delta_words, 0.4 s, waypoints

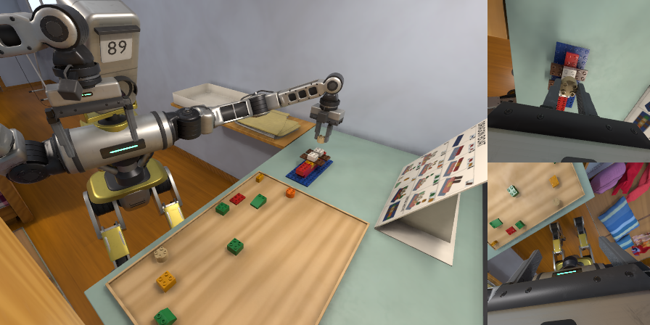R -288 244 436, 0 100 0, -83 0 -56, 110. L 311 434 832, 0 100 0, 75 0 -67, 30. Base. Camera 563, 1 56 83, 100 -1 0

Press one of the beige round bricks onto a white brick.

R right 1 near 1 L down 24 away 1 tipaway 0 close 30 B500500500
